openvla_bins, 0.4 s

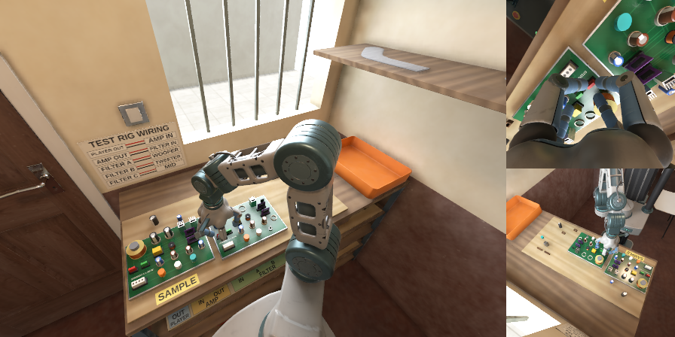R -121 218 721, -2 73 69, -46 -62 64, 20, tips 0 -19 157, 25 0 157, 0 20 157, -62 0 157. Base. Camera 713, 0 -76 -65

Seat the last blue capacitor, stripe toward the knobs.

126 121 123 128 128 128 52 128 119 128 132 128 128 128 136 128 145 128 129 128 128 128
